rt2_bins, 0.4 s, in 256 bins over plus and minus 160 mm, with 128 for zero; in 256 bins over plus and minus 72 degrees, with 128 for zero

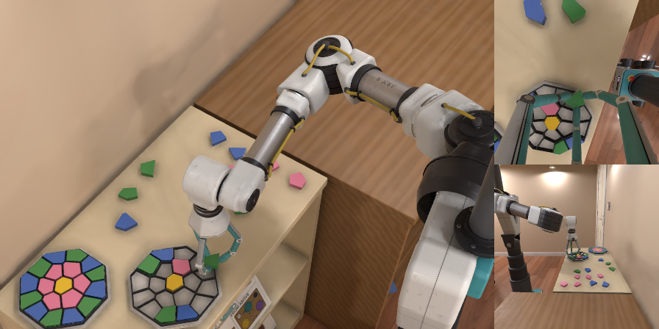R 471 -42 43, -1 0 -100, -90 43 0, 26, tips 0 -19 199, 16 10 198, -18 10 199. Base. Camera 54 676 1418, 26 -57 -78, -90 -43 1

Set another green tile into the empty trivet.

0 130 137 127 128 128 142 238 128 128 128 128 127 128 128 128 128 128 128 128
